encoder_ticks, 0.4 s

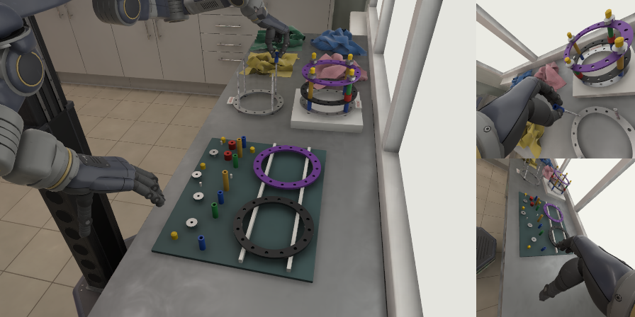R joints 88 65 -55 100 98 -103 -45, 366 -374 218, 0 0 -100, 58 82 0, 96, tips 15 -12 123, 21 106 124, 4 106 125, -13 107 122, -28 104 102. L joints 78 74 -77 100 47 -81 48, 497 439 169, 0 3 -100, -85 -53 -2, 6, tips 15 -35 124, 23 -54 124, 7 -58 125, -10 -42 57, -22 -41 52. Torso joints 663. Base. Camera 675 -721 641, -22 76 -62, 97 24 -4
3051,2790,1426,3185,3167,881,1535,96,15,-12,123,21,106,124,4,106,125,-13,107,122,-28,104,102,2934,2893,1173,3184,2580,1132,2596,6,15,-35,124,23,-54,124,7,-58,125,-10,-42,57,-22,-41,52,663,0,0,2048

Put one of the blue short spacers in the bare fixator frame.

3051,2790,1426,3186,3167,881,1535,96,15,-12,123,21,106,124,4,106,125,-13,107,122,-28,104,102,2955,2855,1135,3179,2555,1183,2599,0,13,-40,123,23,-54,124,7,-53,123,-10,-42,58,-21,-41,53,663,0,0,2048
